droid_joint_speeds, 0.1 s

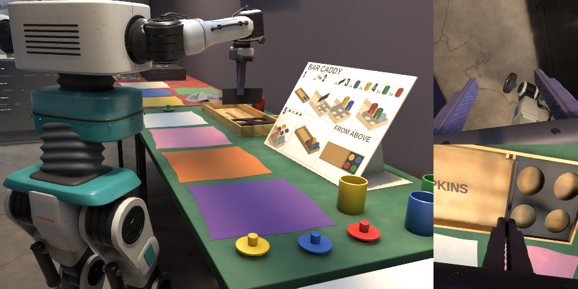R joints 98 25 -96 51 -82 93 -105, 613 -237 133, -1 1 -100, -75 -66 0, 4. L joints -3 100 26 114 110 -106 64, 330 419 226, -1 -1 -100, 57 -82 0, 90. Torso joints 361. Base. Camera -775 -716 361, 89 37 -29, 38 -92 1

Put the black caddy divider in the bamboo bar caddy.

[-0.12, -0.08, -0.02, -0.23, -0.04, -0.10, -0.15, 1.00, 0.01, -0.01, 0.00, 0.00, 0.00, -0.01, 0.00, 0.30, 0.000, 0.000, 0.000, 0.00]
